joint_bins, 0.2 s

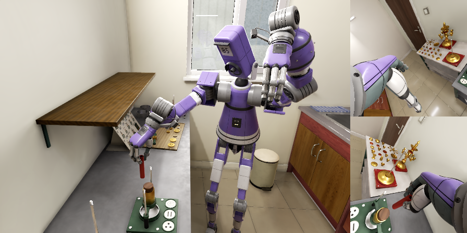R joints 84 29 -31 79 19 -99 36, 646 -293 310, -1 -9 -100, 90 -43 3, 11, tips 15 31 124, 24 57 125, 6 58 125, -10 43 56. L joints 132 12 -42 54 48 -113 26, 586 121 620, 0 0 -100, -100 0 0, 96, tips 15 12 123, 21 -106 124, 4 -106 125, -13 -107 122. Torso joints 471. Base. Camera 1240 104 783, -85 -36 -38, -39 92 0

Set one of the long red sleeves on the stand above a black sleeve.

147 109 121 89 126 145 115 0 128 128 128 128 128 128 128 128 128 128 128 128 128 128 128 128 128 128 128 255 128 128 128 128 128 128 128 128 128 128 128 128 128 128 128 128
